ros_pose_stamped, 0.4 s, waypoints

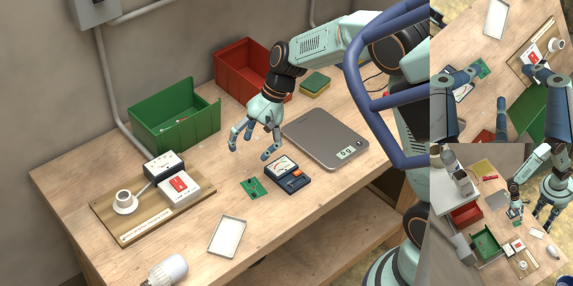R 469 -9 1054, 16 39 -91, 98 8 21, 78, tips 0 -47 147, 41 24 146, -41 23 147. Camera -94 764 2022, 47 -53 -71, -78 -63 -4
pose: {position: {x: 0.4688, y: -0.0088, z: 1.0543}, orientation: {x: -0.647, y: -0.731, z: -0.204, w: 0.072}}
gripper: {position: 0.0779}
thumb: {thumb_x: 0.0000, thumb_y: -0.0469, thumb_z: 0.1468}
index: {index_x: 0.0407, index_y: 0.0236, index_z: 0.1464}
middle: {middle_x: -0.0408, middle_y: 0.0233, middle_z: 0.1466}

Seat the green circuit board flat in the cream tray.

pose: {position: {x: 0.4682, y: -0.0088, z: 0.9610}, orientation: {x: -0.648, y: -0.730, z: -0.202, w: 0.076}}
gripper: {position: 0.0775}
thumb: {thumb_x: 0.0000, thumb_y: -0.0470, thumb_z: 0.1468}
index: {index_x: 0.0408, index_y: 0.0237, index_z: 0.1464}
middle: {middle_x: -0.0409, middle_y: 0.0233, middle_z: 0.1465}
